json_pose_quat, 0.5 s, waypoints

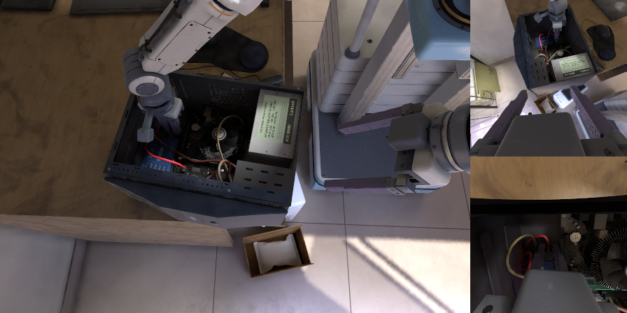R 404 -742 35, -3 -5 -100, 26 97 -5, 13. L 559 -418 293, -17 -56 -81, -96 29 0, 80. Camera 721 -540 728, -34 -6 -94, -5 100 -5
{"right": {"position": [0.404, -0.742, 0.035], "rotation": [0.012, -0.129, -0.991, 0.024], "gripper": 0.013}, "left": {"position": [0.559, -0.418, 0.293], "rotation": [0.247, 0.569, -0.763, 0.183], "gripper": 0.080}}

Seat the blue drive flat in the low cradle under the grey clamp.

{"right": {"position": [0.416, -0.743, 0.034], "rotation": [0.009, -0.127, -0.992, 0.022], "gripper": 0.000}, "left": {"position": [0.560, -0.418, 0.293], "rotation": [0.247, 0.569, -0.763, 0.182]}}
